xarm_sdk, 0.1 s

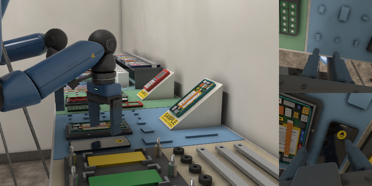R 311 -85 39, 0 0 -100, 50 -86 0, 84. L 187 162 39, 0 0 -100, 1 -100 0, 30. Base. Camera 224 -891 314, 22 95 -22, 97 -23 0
right.set_servo_cartesian([311.4, -84.9, 39.2, -180.0, -0.2, 30.3])
right.set_gripper_position(763)
left.set_servo_cartesian([186.6, 162.1, 39.1, 179.7, -0.1, 0.7])
left.set_gripper_position(271)
base.move(0.0, 0.0, 0.0)

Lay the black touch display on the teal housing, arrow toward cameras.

right.set_servo_cartesian([305.0, -94.9, 38.9, -180.0, 0.2, 21.9])
left.set_servo_cartesian([186.3, 162.1, 39.2, 179.8, -0.1, 0.7])
base.move(0.0, -0.1, 0.0)
